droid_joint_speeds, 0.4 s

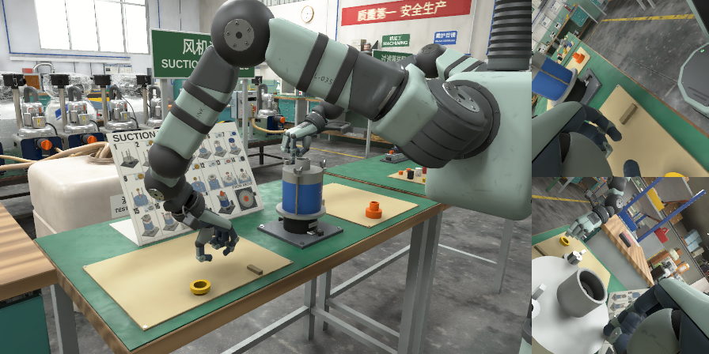R joints 117 25 44 88 -5 -29 -80, 545 -2 184, 6 29 -96, 16 94 30, 0, tips 18 37 67, 15 38 104, 5 37 62, -8 34 56. L joints 129 38 -17 94 -29 -48 -113, 414 350 57, 0 0 -100, 4 100 0, 15, tips 14 -20 90, 14 -59 92, 6 -37 63, -8 -34 55. Torso joints 743. Base. Camera -165 769 416, 70 -66 -26, -69 -73 1

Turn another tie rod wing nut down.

[-0.05, -0.12, 0.04, -0.10, 0.00, 0.01, 0.06, 1.00, 0.000, 0.000, 0.000, 0.000, 0.002, 0.000, 0.000, 0.000, 0.000, 0.000, 0.000, 0.000, -0.01, 0.00, 0.01, -0.01, 0.00, 0.00, 0.01, 0.81, 0.000, 0.000, 0.000, 0.000, 0.000, 0.000, 0.000, 0.000, 0.000, 0.000, 0.000, 0.000, 0.000, 0.000, 0.000, 0.000]
